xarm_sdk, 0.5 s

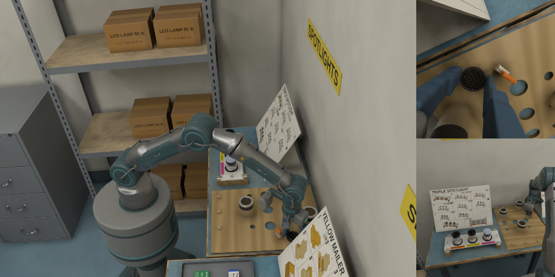R 628 -247 13, -6 5 -100, -72 69 8, 48. Base. Camera 389 -1159 1183, -2 80 -60, 99 -5 -10
arm.set_servo_cartesian([628.2, -247.4, 13.0, 175.4, -0.1, -133.6])
arm.set_gripper_position(454)
base.move(0.0, 0.0, 0.0)

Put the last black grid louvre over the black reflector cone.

arm.set_servo_cartesian([626.5, -242.4, 65.7, 175.5, -0.1, -133.6])
arm.set_gripper_position(411)
base.move(0.0, -0.2, 0.0)
